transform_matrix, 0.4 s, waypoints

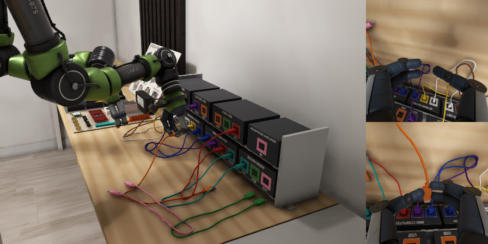R 506 -78 882, 6 7 -100, -15 99 6, 9, tips 0 -13 127, 12 13 131, -12 13 131. L 369 80 881, 20 -25 -95, 5 97 -24, 20, tips 0 19 129, 12 -18 131, -12 -18 131. Base. Camera 114 -978 1305, 39 85 -36, 91 -42 0
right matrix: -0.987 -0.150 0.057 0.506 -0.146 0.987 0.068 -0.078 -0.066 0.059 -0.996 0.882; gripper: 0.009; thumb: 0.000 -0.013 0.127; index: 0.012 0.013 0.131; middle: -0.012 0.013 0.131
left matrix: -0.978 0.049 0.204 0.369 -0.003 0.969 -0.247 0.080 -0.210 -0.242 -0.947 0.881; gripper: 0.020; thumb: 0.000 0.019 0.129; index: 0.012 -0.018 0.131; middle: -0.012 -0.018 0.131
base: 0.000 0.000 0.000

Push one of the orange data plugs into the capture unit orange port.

right matrix: -0.996 -0.057 0.066 0.546 -0.047 0.990 0.134 -0.029 -0.073 0.131 -0.989 0.949; gripper: 0.000; thumb: 0.000 -0.003 0.121; index: 0.012 0.003 0.125; middle: -0.012 0.004 0.125
left matrix: -0.978 0.051 0.202 0.368 0.001 0.970 -0.243 0.080 -0.208 -0.237 -0.949 0.881; gripper: 0.019
base: 0.001 0.000 0.001
